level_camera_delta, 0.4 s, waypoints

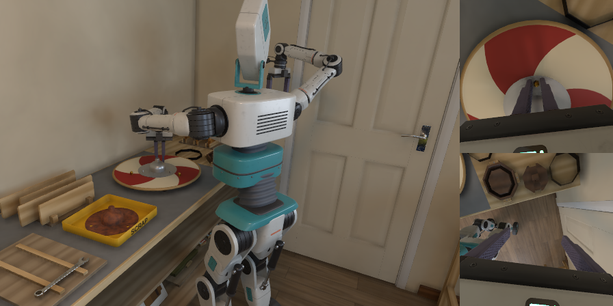R 271 326 1762, 0 100 0, 74 0 67, 128. L -326 640 1564, 0 100 1, 99 0 16, 20. Base. Camera 684, 2 35 94, 100 -5 0

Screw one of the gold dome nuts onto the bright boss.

R500500500 L500500499500392500500 B500500500
